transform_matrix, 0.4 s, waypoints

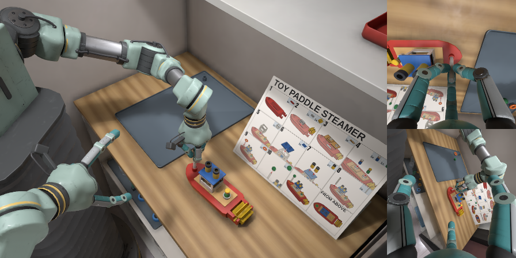R 369 -37 327, 7 84 -53, 96 8 26, 142, tips 0 -82 147, 71 41 147, -71 41 147. L 511 203 113, 0 -2 -100, -100 5 0, 5, tips 0 11 146, 9 -5 146, -9 -5 147. Base. Camera 660 -371 881, -17 65 -74, 97 25 -1
right matrix: -0.260 0.963 0.072 0.369 0.531 0.080 0.844 -0.037 0.806 0.258 -0.532 0.327; gripper: 0.142; thumb: 0.000 -0.082 0.147; index: 0.071 0.041 0.147; middle: -0.071 0.041 0.147
left matrix: -0.047 -0.999 -0.001 0.511 -0.999 0.047 -0.016 0.203 0.016 0.000 -1.000 0.113; gripper: 0.005; thumb: 0.000 0.011 0.146; index: 0.009 -0.005 0.146; middle: -0.009 -0.005 0.147
base: 0.000 0.000 0.000

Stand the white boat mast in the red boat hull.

right matrix: -0.260 0.963 0.073 0.369 0.532 0.080 0.843 -0.037 0.806 0.258 -0.533 0.327
left matrix: -0.048 -0.999 0.000 0.511 -0.999 0.048 -0.016 0.202 0.016 -0.001 -1.000 0.103; gripper: 0.000; thumb: 0.000 0.006 0.144; index: 0.003 -0.001 0.143; middle: -0.002 -0.001 0.143
